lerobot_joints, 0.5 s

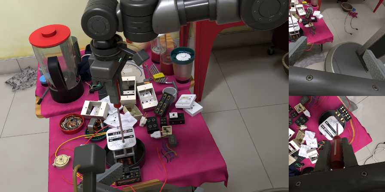R joints 3 1 6 88 2 -92 14, 432 -303 298, 0 0 -100, 36 93 0, 20. L joints 59 28 -103 84 -37 33 -154, 369 45 428, -45 -74 -49, -87 50 5, 110. Torso joints 773. Camera 371 296 808, -1 -75 -66, -99 8 -9
{"right_j1.pos": 3.4, "right_j2.pos": 0.6, "right_j3.pos": 5.9, "right_j4.pos": 88.4, "right_j5.pos": 1.5, "right_j6.pos": -91.9, "right_j7.pos": 13.7, "right_grip.pos": 18, "left_j1.pos": 59.0, "left_j2.pos": 28.1, "left_j3.pos": -102.8, "left_j4.pos": 84.4, "left_j5.pos": -37.1, "left_j6.pos": 32.5, "left_j7.pos": -153.6, "left_grip.pos": 100, "t1.pos": 772.8}

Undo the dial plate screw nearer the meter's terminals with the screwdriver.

{"right_j1.pos": 5.7, "right_j2.pos": 0.8, "right_j3.pos": -1.2, "right_j4.pos": 85.8, "right_j5.pos": 31.4, "right_j6.pos": -91.8, "right_j7.pos": 54.5, "right_grip.pos": 0, "left_j1.pos": 59.0, "left_j2.pos": 28.1, "left_j3.pos": -102.8, "left_j4.pos": 84.3, "left_j5.pos": -37.1, "left_j6.pos": 32.6, "left_j7.pos": -153.6, "left_grip.pos": 100, "t1.pos": 772.9}
